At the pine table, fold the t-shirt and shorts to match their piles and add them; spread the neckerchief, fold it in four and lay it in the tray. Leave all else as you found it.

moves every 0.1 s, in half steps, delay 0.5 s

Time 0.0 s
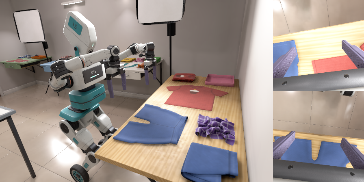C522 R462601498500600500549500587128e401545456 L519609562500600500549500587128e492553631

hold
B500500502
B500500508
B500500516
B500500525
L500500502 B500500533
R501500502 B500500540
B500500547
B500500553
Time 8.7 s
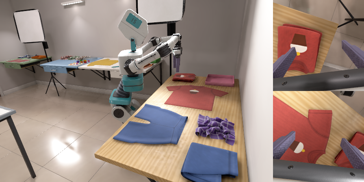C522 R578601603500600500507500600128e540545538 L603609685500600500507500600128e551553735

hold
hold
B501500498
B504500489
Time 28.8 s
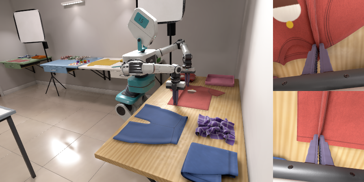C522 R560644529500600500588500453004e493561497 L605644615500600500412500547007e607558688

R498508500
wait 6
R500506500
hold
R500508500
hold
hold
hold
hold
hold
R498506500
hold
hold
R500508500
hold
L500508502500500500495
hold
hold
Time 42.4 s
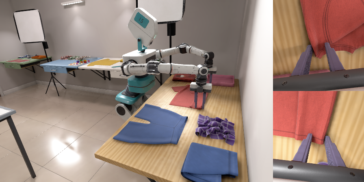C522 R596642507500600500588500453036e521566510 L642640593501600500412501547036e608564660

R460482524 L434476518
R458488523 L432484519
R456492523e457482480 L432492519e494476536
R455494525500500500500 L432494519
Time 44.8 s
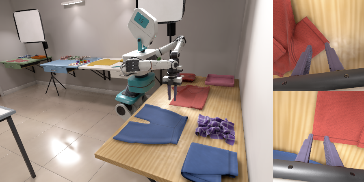C522 R554636532499600500588500453030e488558497 L576637609501600500413501549036e605549675

R502520499 L502520500
R502520499 L499520504
R503520497 L499520504
R500518498 L501518502
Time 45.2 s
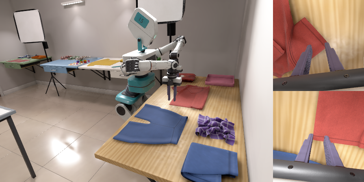C522 R554637532499600500588500453030e488558497 L576637609501600500413501549036e605549675

R500512498 L500512500
L500504500500500500497
hold
hold
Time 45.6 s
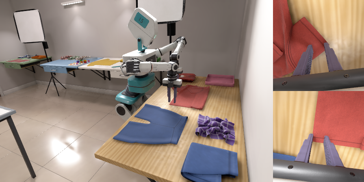C522 R554641532499600500588501453030e489560497 L576641609501600500413501549032e605551674

hold
hold
hold
L500502500
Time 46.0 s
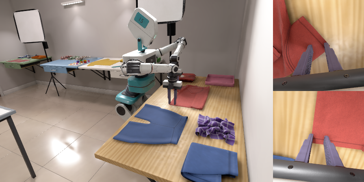C522 R554643531499600500588501453030e489561497 L576643609501600500413501549032e606552674

R500504500
R500506500 L500502500
R500506500500502500500 L500504500
R500508500
R498508500 L500502500
R498508500 L500502500
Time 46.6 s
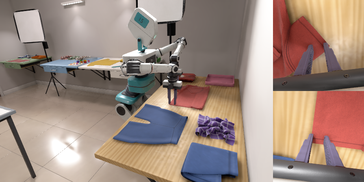C522 R554643531499600500588500453030e489561497 L576643609501600500413501549029e606552674

L500504500
R500508500502500500495 L500504500500500500496
L500504500
L500506500
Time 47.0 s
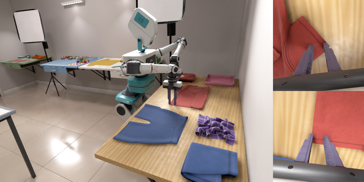C522 R554644531500600500588500452030e490561497 L576644609501600500413501549029e606552674

R498506500
hold
L502504500
R498508500500500502495 L502504499500500500495
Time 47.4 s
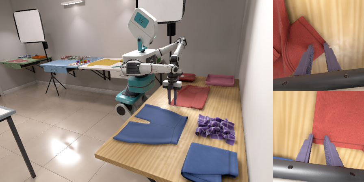C522 R554644531500600500588500452030e489561497 L576644609501600500413501549029e606553674

R500508500 L504504499
R500506498500500502494 L505504497500500500494
R503506497 L507504497
R503508497502500500495 L505504497500500500495
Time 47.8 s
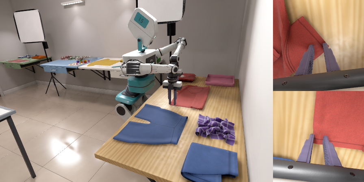C522 R554644531500600500588500452025e489561497 L576644609501600500413501549025e606553674

R503508497 L507504497
R503506497500500502497 L507504497500500500497
R503506497500500502500 L507504497
R502508499 L505504497500500498495
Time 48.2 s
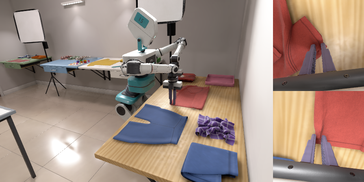C522 R555644531500600499588500452014e490561497 L577644609500600500413501549015e606553674

R505508497 L505504497
hold
hold
R500506498
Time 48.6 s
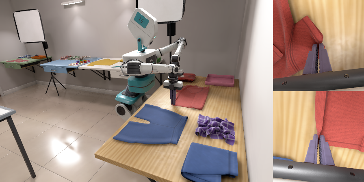C522 R556644530500600500588500452006e490561497 L578644609500600499413500549005e606553674

hold
hold
R500508498 L502506499
hold
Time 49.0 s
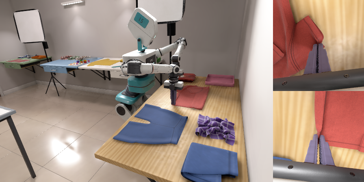C522 R556644530500600500588500452006e491561497 L578644608501600500413501549002e606553674

hold
R500502498 L504494499501500502500
R502498499501500502500 L506480499
R502490499503498505500 L507464496501500502500
R502482499505498505500 L510452494501500502500
R505480497505500505500 L516450493501500502500
R507482497503500507500 L518452492501500502500
R507484496503500507500 L523456489501500502500
R510484494503500507500 L526460485501500502500
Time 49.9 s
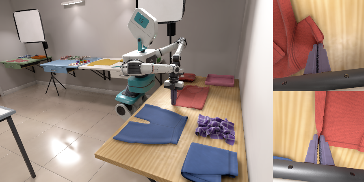C522 R556643530498600501588502452006e492561497 L579641608500600500413499549002e606552675

R512486494503500507500 L531464482
R512488494503500505500 L535468481502500500500
R512490493503500505500 L537472480501500502500e496492489
R513490495504500507500 L540476478
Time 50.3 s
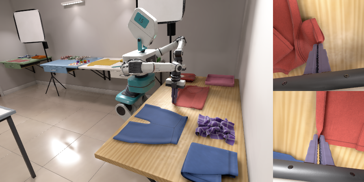C522 R558639529494600504588507453005e494560498 L582630606498600501413497549002e605549676

R514490493504500507500 L542480479502500500500
R514492491503500505500 L542484477501500502500
R514496491503500505500 L543486475
R516498493503500507500 L545492475500500500500
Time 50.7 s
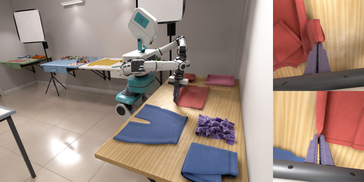C522 R560636528489599506587512453005e497559499 L589622602496600502413495549002e604548674

R516500493503500507500 L545498475502500500500
R516500491503500505500 L547504476
R514502491503500505500 L545508475500500500500
R514504491503500505500 L544512477500500502500
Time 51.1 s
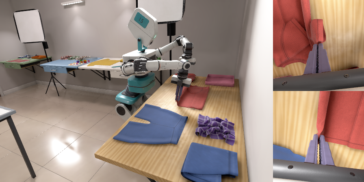C522 R563634526484598509587518453005e502560501 L599618597494600503413493549002e604548669

R514504491503500507500 L544514477
R514504491503500507500 L542518477502500500500
R514508493503500507500 L540522478502500500500
R513510495503500507500 L538528478
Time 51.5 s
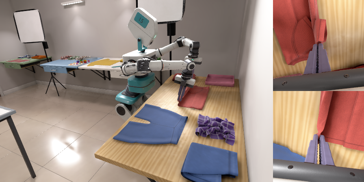C522 R567634524480597512586523454005e507561503 L609618592493600504413491549002e604551662

R512510494503500505500 L535534481500500502500
R510512494504500507500 L530538484501500502500
R510514494504500507500 L525542487
R507516497503500507500 L521546488500500500500
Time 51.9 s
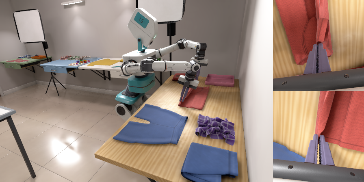C522 R570635523475596514584529455005e513563505 L618621587491599505413489549002e604556654

R504514499503500507500 L514542491500500502500
R504514499503500505500 L509538496501500502500
R502512499501500502500 L507530497
R500506498501500502500 L502520499
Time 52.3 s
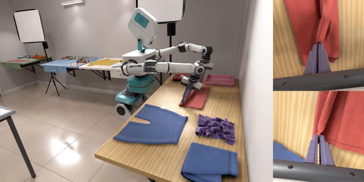C522 R572637521470594517583535456005e519566508 L625629583489599507414487549002e603562647

L500510500
R500502500
hold
hold
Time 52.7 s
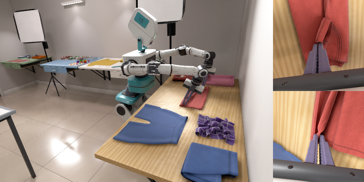C522 R573641521466592520581539456005e522568510 L628638581487599507414486549002e603568643

hold
hold
hold
hold
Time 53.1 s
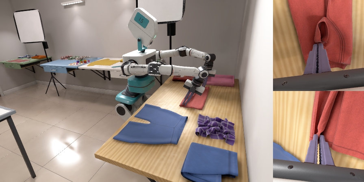C522 R573641521465591520581540457005e523569511 L629640581488599507414486549002e603568643

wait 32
R505502497499500498500
R510504494497500493500
R512500493496500493500
R512496493496500493500
R513496495496500491500
R512496494496500493500
R507498496497500495500
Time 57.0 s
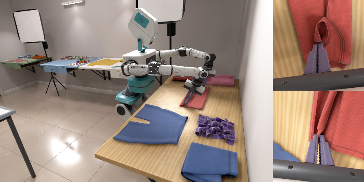C522 R574641520466592519581539456005e523569510 L629640581488599507414486549002e603568643

hold
hold
hold
hold
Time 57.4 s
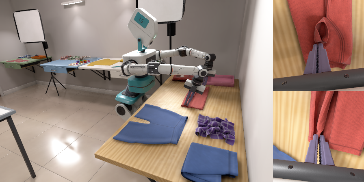C522 R577641519472595516583532455005e521567510 L629640581488599507414486549002e603568643

R500500500500500500516 L500500500500500500520
hold
hold
hold
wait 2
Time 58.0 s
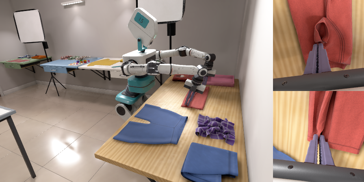C522 R577641519473595515584531455005e521567509 L629640581488599507414486549002e603568643

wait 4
L502500499
R507502496497500495500e496486501 L508498494497500495500
R517502490493500488500e489486495 L515496489494500492500
R524498487488500481500e480486489 L525494487493500488500
R528494484487500476500 L532492485493500486500e498488500
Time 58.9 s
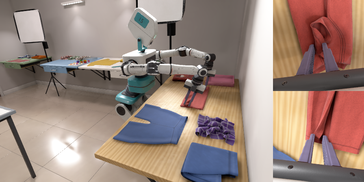C522 R577641519473595515584531455021e521567509 L629640581488599507414486549022e603568643

R528488484487500475500 L530488486493500486500e498482500
R521484488488502479500 L527482490493498488500
R512480493491504486500 L521476499494496492500
R505476495494506490500 L515472506497496495500
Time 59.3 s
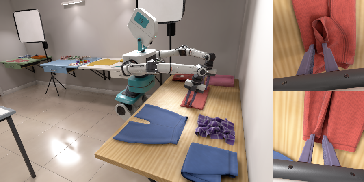C522 R581641517481598510586521453021e519565508 L632639579493600503413492549022e603567644

R502472499497508495500 L511468507499494496500
R500472498499508498500 L508468508499492498500
R500476498500508498500 L508472510498494500500
R499480498500506498500 L506476508500496500500
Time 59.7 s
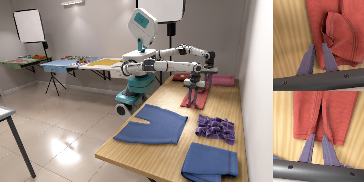C522 R585637514497600502587504451021e513561506 L638635577502600498412502548022e603564645

R498484500500506500500 L503482505500496500500
R500488500 L501488504500496500500
hold
hold
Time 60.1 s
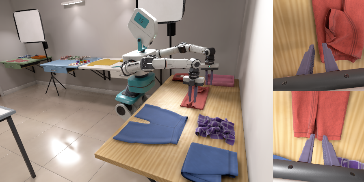C522 R586632514500600500584500446021e511558506 L640628579504600497410505544022e603560648

hold
R498500500 L500500500 B500500501
R497500497500502500500 L501500502 B500500503
R495500495 L503500507 B500500506
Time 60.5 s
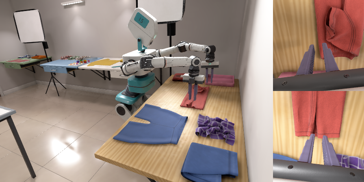C522 R586629514500600500583500444021e511557506 L641626580504600497409505541022e603559648

R493500494 L504500511500498500500 B500500509
R489500493500502500500 L503500513 B500500512
R486500489500504500500 L503500513500498500500 B500500514
R483500486500504500500 L504500511500496500500 B500500516
R479500483500506500500 L504500511 B500500518
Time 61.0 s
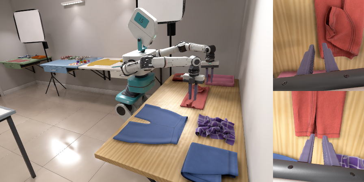C522 R586629514500600500583500444021e511557506 L641626581504600497409505541022e603559650

R476500480500506500500 L504500511500498500500 B500500520
R472500477500506500500 L502500511 B500500521
R471500475500508500500 L501500506 B500500522
R469500474500508500500 L501500504 B500500522
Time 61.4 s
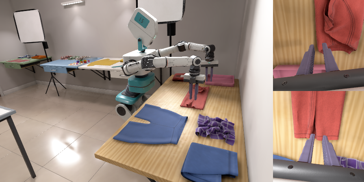C522 R588629515500600500584500445021e513557505 L643626590504600498407505536022e603559657

R467500474500508500500 L501500504500498500500 B500500522
R465500473500508502500 L500500502 B500500522
R466500472500508502500 L500500498 B500500520
R467500472500508500500 L499500496500502500500 B500500518
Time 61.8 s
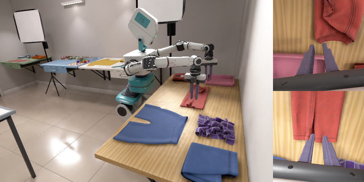C522 R589629516500600500584500446021e515557503 L646626600504600498404505529022e602558664

R469500474500508500500 L497500493 B500500517
R472500477500508500500e470498489 L500500492 B500500515
R476500480500508500500 L500500492 B500500512
R477500482500506500500 L498500489500502500500 B500500510
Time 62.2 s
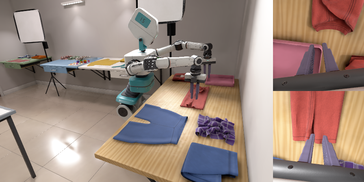C522 R590629517500600500585500447021e516558500 L648626613505600498402505521022e598558674

R479500483500504500500 L499500487500504500500 B500500507
R485500486500504502500 L499500485 B500500504
R488500489 L499500485500502500500
R490500491500502500500 L499500487
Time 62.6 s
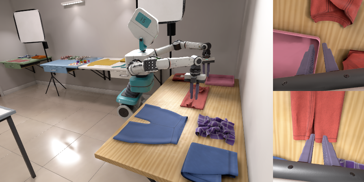C522 R589629516501600500584500446021e515559498 L648626619505600498402505517022e596559677

R491500494 L500500490500502500500
hold
hold
hold
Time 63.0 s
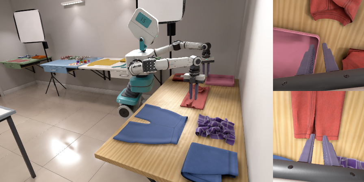C522 R587629515500600500583500445021e514560497 L648626619505600498402505517022e595559677

R500502500500508500500 L499496506500508500500
R500502500500516498503 L498492510500516500503
R500504502500524498500 L496488516500522500500
R500504502500530498500 L495486519502528500504
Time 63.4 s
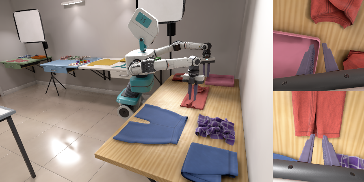C522 R585629513500600500583500444021e512560496 L648626617504600498402505518022e595559674

R500506502500532498500 L495484521502530500500
R500506502500532498500 L493484521502530500500
R498506501500532498500 L494486519501530502500
R498506501500532498503 L495486519501530502503
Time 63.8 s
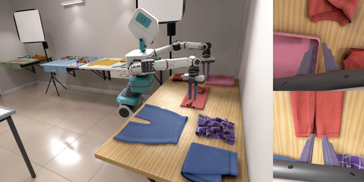C522 R585629514501600500578499437021e512560496 L648625619504600498404505526022e595559677

R500504502500532498500 L494486519500530500500
R500504502500534498500 L494486519500530500500
R500504500500534498500e496492501 L495486519502530500500
R500506500500532498500 L496486518502530500503
